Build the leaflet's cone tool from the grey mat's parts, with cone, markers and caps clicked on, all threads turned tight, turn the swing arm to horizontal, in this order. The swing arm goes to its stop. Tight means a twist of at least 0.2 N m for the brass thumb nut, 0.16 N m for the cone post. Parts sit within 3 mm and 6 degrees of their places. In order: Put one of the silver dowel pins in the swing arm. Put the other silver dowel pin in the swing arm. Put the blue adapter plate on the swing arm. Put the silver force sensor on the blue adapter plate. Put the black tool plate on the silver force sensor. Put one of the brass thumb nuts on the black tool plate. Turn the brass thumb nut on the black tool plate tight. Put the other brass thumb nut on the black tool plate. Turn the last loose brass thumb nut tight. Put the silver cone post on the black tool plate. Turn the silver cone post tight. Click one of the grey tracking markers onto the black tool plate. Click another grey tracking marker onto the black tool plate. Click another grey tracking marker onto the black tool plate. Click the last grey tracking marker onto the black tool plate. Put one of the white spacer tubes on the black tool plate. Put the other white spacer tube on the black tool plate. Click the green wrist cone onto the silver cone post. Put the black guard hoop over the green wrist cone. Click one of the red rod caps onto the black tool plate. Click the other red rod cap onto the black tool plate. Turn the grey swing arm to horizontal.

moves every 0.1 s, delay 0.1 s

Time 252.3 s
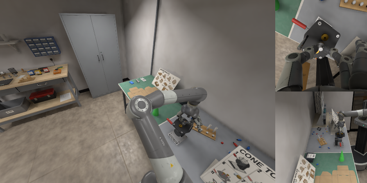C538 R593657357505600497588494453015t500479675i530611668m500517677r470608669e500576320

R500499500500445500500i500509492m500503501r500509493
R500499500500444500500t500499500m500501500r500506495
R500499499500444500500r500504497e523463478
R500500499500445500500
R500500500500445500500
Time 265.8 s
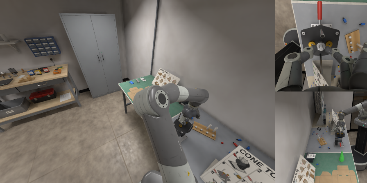C538 R593657357504600503584495554022t500477676i530624658m500521678r470620662e512552307

R500500500500445499500e531475481
R500499500500445499500t500501500
R500502499500460500500t500503499m500497499
R501507500500483500500t500506498i500498501m500492498r500502498
R500508501500511500500t500503499i500501499m500497499r500504496e491508509
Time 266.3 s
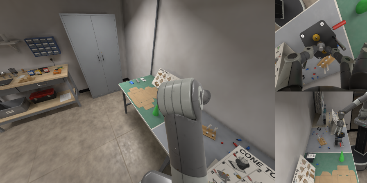C538 R593657357500600505502495600021t500477676i530624658m500521678r470620661e528540297

R499504500500538500500t500504499i500499501m500495499r500502498e476516515
R499503500500554500500t500504499i500498501m500495499r500499500e468522518
R499503500500558500500i500496503m500495499r500498501
R499503500500557500500t500504499i500495504m500494499r500499501e466532523
R500503500500557500500t500505498i500492506m500493498r500499500
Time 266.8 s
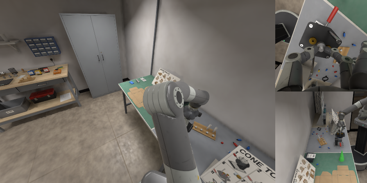C538 R593659357504600504563495577016t500479675i530618662m500518677r470614666e516548304

R500503501500557500500t500506498i500492506m500492497r500499500
R500503501500557500500i500492505m500493498r500497502e477541524
R501503500500558500500t500505499i500492505m500494499r500492505
R501503500500557500500t500504499i500493504r500492505
R501503500500542500500i500492504m500495499r500493504e491532516
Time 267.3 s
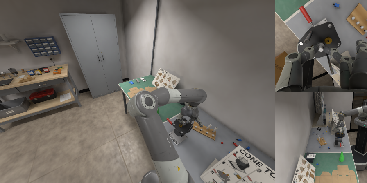C538 R593659357506600499598494480014t500480675i530608670m500517677r470610668e502568316

R501503500500519500500m500496499r500495503
Rt500503499m500498499
Rt500502500i500503499m500499500r500500499
Rt500501500i500507496m500501500r500505497
R501500500t500501500i500508495r500507495
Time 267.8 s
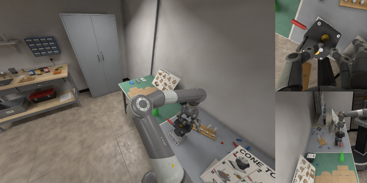C538 R593659357505600497584494446014t500479675i530601673m500517677r470602673e500576320

R501496500t500499500i500513492m500502501r500513492
R501494500500486500500t500498500i500515489m500504501r500516489
R500496500500462500500t500497500i500515489r500516488
R500498499500448500500i500507494e512464481
R500499499500445500500
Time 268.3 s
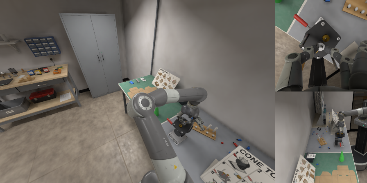C538 R593657357505600498595495471019t500478675i530618663m500520678r470621661e502569317

R500500500500445500500i500505496r500503497
R500500500500444500500e525465477
R500499500500444500500
R500499500500445500500i500501499e530471479
R500499500500445500500
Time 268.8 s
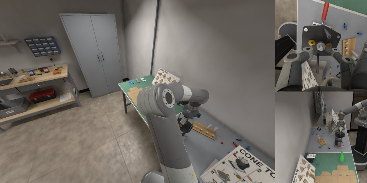C538 R593657357504600503571495571022t500476676i530625657m500521678r470622659e515549304

R500500500500445500500r500502498e531479482
R500503500500460500500t500501500m500498500
R500507500500483500500t500506498i500496504m500490497r500499500
R500507500500511500500t500502500i500499501m500496499r500503497
R499504500500539500500t500507498i500496503m500490497r500501499e477514513
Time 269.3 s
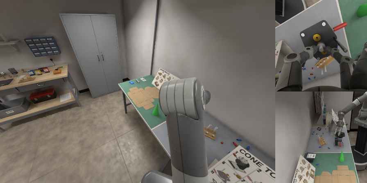C538 R593659357500600505498495600019t500477675i530624657m500519677r470621661e528540298

R499503499500554500500t500503499i500496503m500495499r500500499e466522519
R500503500500557500500t500503499i500494505r500499501
R500503500500557500500t500503499i500492506m500494498r500499501e466532522
R500503499500557500500t500504499i500492506m500493498r500499500
R500503500499558500500t500505499i500493505m500493498r500498501
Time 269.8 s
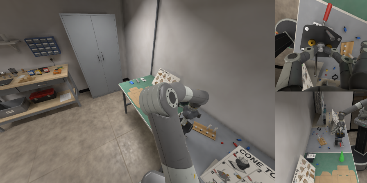C538 R593659357504600504578494562015t500479675i530617663m500517677r470616664e513551307

R500503500499558500500t500506498i500492505m500491497r500497502e476541525
R500503500500557500500t500506498i500492505m500490497r500492505
R500503500500556500500i500492505m500491497e485541522
R500500499500542500500t500505499i500498501m500492498r500496503
R500495499500519500500t500501500i500509494m500498500r500507495
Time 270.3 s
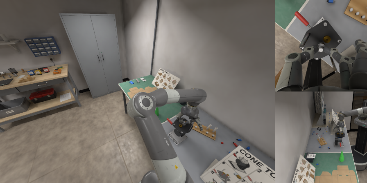C538 R593659357505600498592494460014t500480675i530605671m500517677r470609669e501572319

R500494499500492500500t500498501i500516489m500503501r500515489
R500496500500468500500t500496501i500516489m500505501r500514489
R501498500500456500500i500513490m500506501r500510492e511469484
R500499500500452500500i500507494m500504501
R500500500500452500500
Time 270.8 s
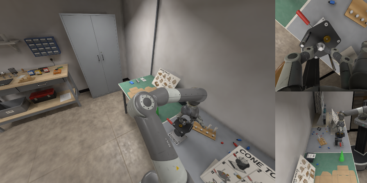C538 R593657357506600499599494484020t500477676i530622660m500520678r470623659e503566315

R500500500500453500500t500500501m500499500e520470482
R500502500500466500500t500502500i500499500m500497499
R500507500500485500500t500506498i500496503m500490497r500497503
R500507500500508500500t500503499i500500501m500496499r500499500
R500504500500529500500t500504498i500497503m500494498r500498502
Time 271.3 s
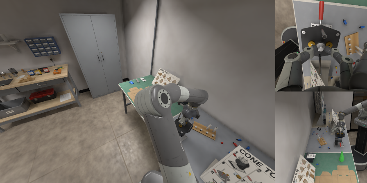C538 R593659357504600503586495551018t500478676i530623658m500519677r470624657e511553308

R500503500500540500500t500500501i500503498m500502502r500502498e480530517
R500503500500543500500t500501500i500501499m500499500r500501499
R500503500500543500500t500504499i500496503m500495499r500497502
R501503500500543500500i500493506r500494505
R500503500500532500500i500492506r500495504
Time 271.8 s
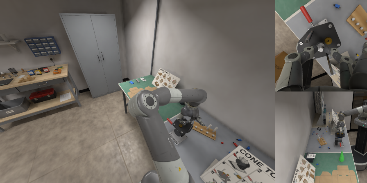C538 R593659357506600499599494485016t500478676i530622659m500518677r470620661e503566315

R500503501500515500500t500504499i500492506m500495499r500496503
Ri500492506m500496499r500498502
Rt500502500i500492505m500497499
Ri500493505m500498499r500502498
R501501500t500501500i500497501r500503498
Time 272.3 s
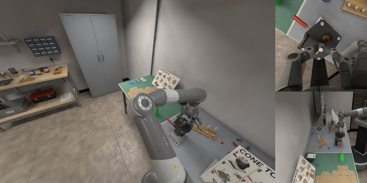C538 R593659357505600498591494458014t500479675i530611668m500517677r470612668e501572318

R501496500t500499500i500508495m500501500r500507494e500501501
R501494500500487500500t500497501i500515489m500504501r500511491e502491495
R500496500500465500500i500515488e509475487
R500499499500451500500i500510492m500504501r500507494e515466481
R501499499500448500500
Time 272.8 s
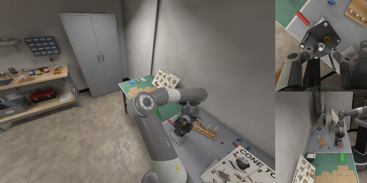C538 R593657357505600499598495482019t500478676i530619661m500520678r470621660e503566315

R500499500500448500500t500499500
R499499500500448500500e524468480
R500500500500448499500
R500500500500449499500
R500500500500449500500
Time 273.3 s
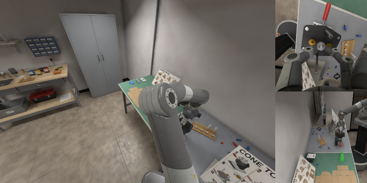C538 R593658357504600504567495574022t500476676i530625657m500521678r470625657e516548304

R501499500500448500500t500501500e529483484
R501501500500462500500t500502499m500497499
R500505500500484500500t500506498i500498502m500491497r500496504
R499507500t500501500i500500499m500498500r500500501
R499508500t500508498i500498502m500489497r500496503
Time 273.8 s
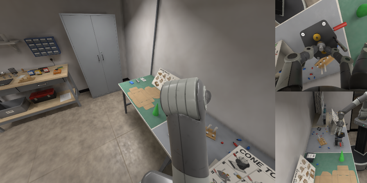C538 R593658357500600505498495600017t500478675i530624657m500519677r470624657e529540297

R500506500500510500500t500508497i500496503m500489496r500497503
R500506500500524500500i500496503m500488496r500496504
R500506500499532500500t500508497i500496503m500487495r500498502e480513512
R500506500499535500500t500508498i500493505m500486495r500498502e478516515
R500506500500535500500t500508497i500492506m500485494r500497502e478516514
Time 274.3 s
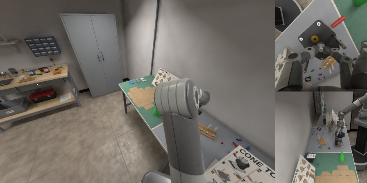C538 R593659358502600505527494596013t500481674i530618663m500517676r470617663e524543300

R500506499500535500500t500509497i500492505m500484494r500497502e479518515
R499506500500526500500t500510497i500493504m500482493r500498501
R499506501500513500500
Rt500510497i500494503m500480492r500502498
Rt500510497i500495503m500479491
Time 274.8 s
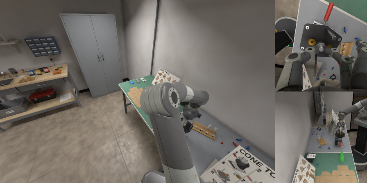C538 R594659357504600504569494572012t500483673i530607670m500518677r470609670e516549305

Rt500511496i500495503m500478490r500504497
R499506501500512500500t500512496i500495503m500477490r500504497
R499506501500529500500t500512495i500495503m500475489r500503498
R499506502500539500500t500513495i500495502m500474488e478527518
R499506503500542500500i500496502r500502498e478531520
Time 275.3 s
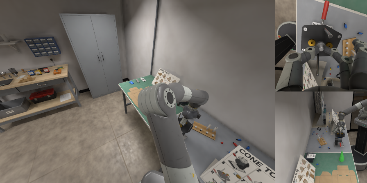C538 R593659357505600503582494557011t500483673i530600674m500517677r470606671e513552307

R499506503500531500500i500497501e485524515
R499506504500514501500i500498501m500475489
hold
R500506505500502500500
hold
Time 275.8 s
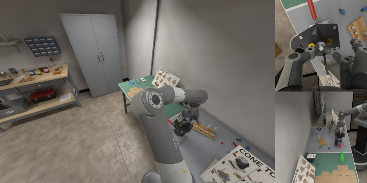C538 R593659357505600501598495518010t500484673i530595676m500517677r470602674e507559312

Rt500511496m500478490
R500504505501499501500t500505498m500489496r500503498
R500501505501497501500t500499500m500501500r500501500
R499498505500497500500
R499495504
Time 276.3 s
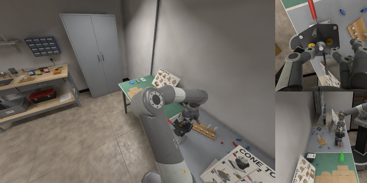C538 R593659356505600501598495521011t500483673i530595676m500517677r470601674e507559312

R503489504500499500500t500500499m500501500
R509482504501498500500t500497500i500504498m500504500r500503498
R519482508501495500500t500497500i500506497r500504498
R529489513500491501500t500496501i500513493r500509494
R538500517500489501500t500496502i500519489m500503501r500512492
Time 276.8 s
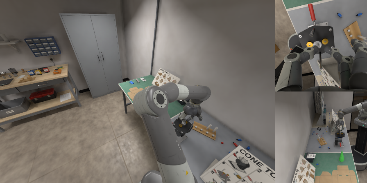C538 R597652359506600502596494526018t500480673i530598675m500521677r470605672e511556311

R545512518500488500500t500496502i500519488r500507495e540511525
R546522518500487500500t500496502i500515489m500502501r500513490e541518528
R545530517500487500500i500509493e542521526
R542535515501488499500i500506495r500506495e540523522
R539539514502488499500m500501500r500505495e537525520
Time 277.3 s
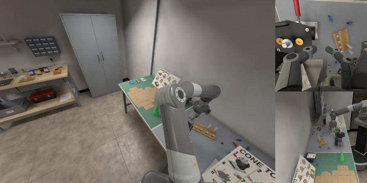C538 R621660368503600501587496548026t500475675i530621660m500524678r470618663e535563323

R535542513501488499500t500499500r500504496
R533545512501489499500i500501499
R531547511501490500500
R530547510501490499500
R525545509502491499500r500501499e526533510
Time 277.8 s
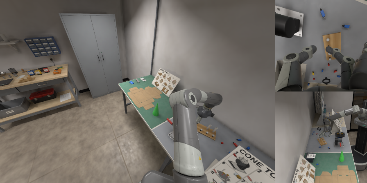C538 R640683375503600502575497566028t500474676i530624657m500524678r470624658e556579333

R518541507502493499500
R512534505501495499500
R506527503
R502518501
R500508500
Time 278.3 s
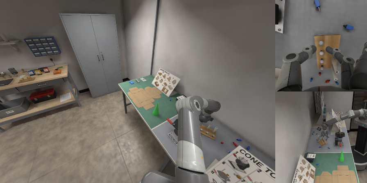C538 R650704378503600502566496575028t500474676i530625657m500525678r470625657e567593336

hold
hold
R500501500
R499506501500499500500
R499511501
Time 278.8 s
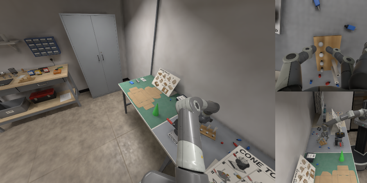C538 R650706378503600503567496574028t500474676i530625657m500525678r470625657e568594336

R500513500
R500514500
R500512500
R500508500
hold
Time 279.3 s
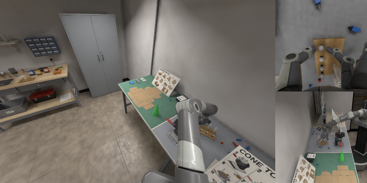C538 R649713379503600503566496575028t500474676i530625657m500525678r470625657e569598337

R500501500
hold
Rt500504500m500495500
hold
Rt500504500m500495500
Rt500504500m500495500
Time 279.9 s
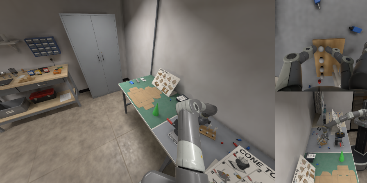C538 R650714379503600503566496575023t500476676i530625657m500521678r470625657e569599337

Rt500504500m500495500
Rt500504500m500495500
Rt500503499i500499501m500494498r500500501
Rt500512495i500494505m500481491r500496504
Rt500520491i500493506m500469484r500493506
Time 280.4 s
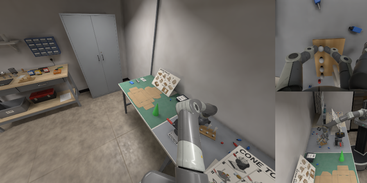C538 R650713379503600503566496575015t500479676i530624657m500517678r470625657e569599337

Rt500522490i500493506m500466482r500493506
Rt500523490i500492506r500492506
Rt500522490i500492506r500492506
Ri500492506r500492506
Ri500492505r500492505
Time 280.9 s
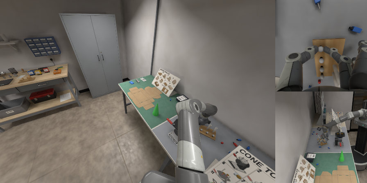C538 R650714379503600503566496575012t500480675i530613667m500516677r470614666e569599337

Ri500492505r500492505
R500498500r500492505
R500495500i500494504r500492505
R500492500
R500490500
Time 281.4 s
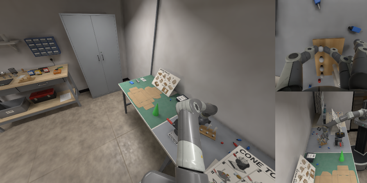C538 R650712379503600503566496575012t500480675i530603673m500516677r470602673e569598337

R498486499i500500499r500498501
R496480498500499500500e493487498
R492473495500497500500i500501499e489479496
R487467492500494500500i500496502r500499500e485472494
R482461488500492501500e481465490
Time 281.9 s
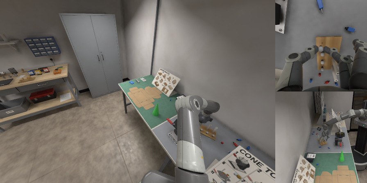C538 R647701377503600504563495577012t500480675i530602673m500516677r470599675e566591336

R478456485499490501500
R476454483499488500500i500497501r500497501
R475453484499487500500
R474453484499487501500
R472454484499486501500e478462474
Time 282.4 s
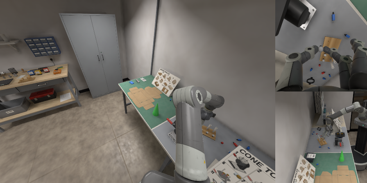C538 R634676369503600505545494589012t500480675i530595676m500516677r470596676e554568327

R470458483499487501500
R467465481498488500500
R468474481498490500500
R471484483499492501500
R477494486499495501500
